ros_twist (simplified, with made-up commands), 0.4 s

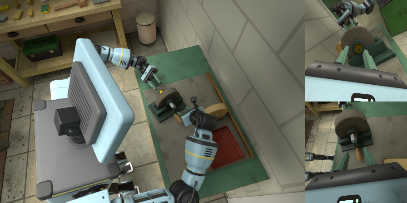R 530 60 1046, -13 67 -73, 98 18 0, 44. L 473 299 994, 20 -98 1, -63 -13 -77, 44. Base. Camera 289 -301 1922, 11 47 -87, 94 -33 -6

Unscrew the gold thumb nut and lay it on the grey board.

right_twist: {linear: {x: -0.008, y: 0.067, z: -0.073}, angular: {x: -0.02, y: -0.01, z: 0.02}}
right_gripper: {position: 0.044}
left_twist: {linear: {x: 0.005, y: -0.027, z: -0.039}, angular: {x: 0.00, y: 0.00, z: 0.00}}
left_gripper: {position: 0.044}
cmd_vel: {linear: {x: 0.000, y: 0.000}, angular: {z: 0.000}}
